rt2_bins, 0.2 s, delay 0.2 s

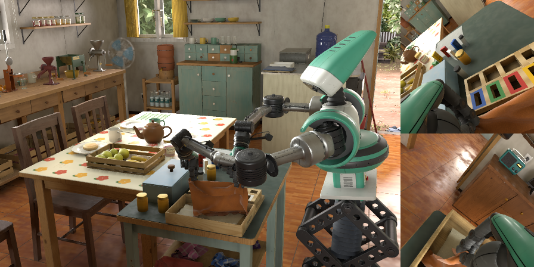R 361 183 940, 1 -1 -100, -5 100 -1, 0, tips 14 44 124, 25 52 126, 5 57 124, -10 43 56, -22 42 51. L 556 189 940, -1 -1 -100, -20 98 0, 0, tips 14 -40 122, 24 -44 123, 5 -52 124, -10 -43 56, -22 -42 51. Base. Camera -79 1595 1594, 38 -88 -29, -92 -39 -2

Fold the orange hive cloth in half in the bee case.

0 128 134 135 128 128 128 255 128 128 128 128 128 128 128 128 128 128 128 128 128 128 128 128 134 138 128 128 131 255 128 128 128 128 128 128 128 128 128 128 128 128 128 128 128 128 128 128
